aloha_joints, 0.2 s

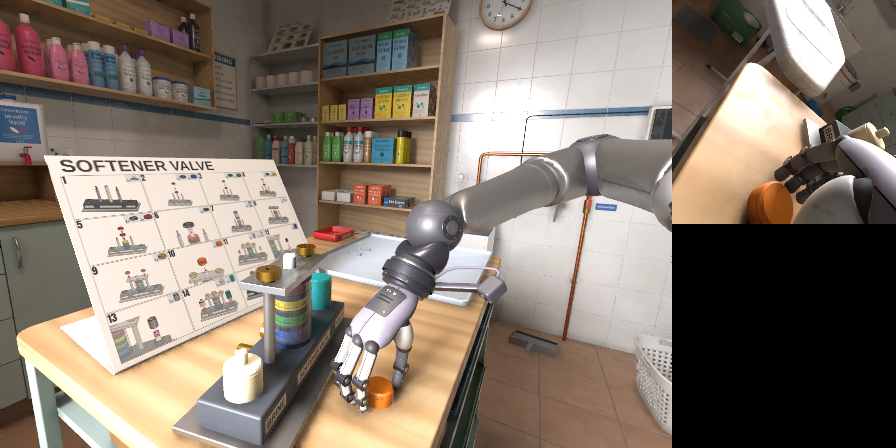R joints 120 77 45 135 -85 -39 -19, 353 -114 14, 0 0 -100, 37 93 0, 47, tips 13 9 104, 18 69 105, 3 69 105, -11 69 102. Torso joints 725. Base. Camera 232 201 271, 50 -85 -19, -86 -51 3
[2.102, 1.341, 0.780, 2.361, -1.478, -0.674, -0.326, 0.59, 0.013, 0.009, 0.104, 0.018, 0.069, 0.105, 0.003, 0.069, 0.105, -0.011, 0.069, 0.102, 0.725, 0.000, 0.000, 0.000]

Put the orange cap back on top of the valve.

[2.101, 1.341, 0.779, 2.361, -1.479, -0.673, -0.326, 0.48, 0.013, 0.015, 0.104, 0.018, 0.065, 0.105, 0.003, 0.065, 0.105, -0.011, 0.064, 0.102, 0.725, 0.000, 0.000, 0.000]
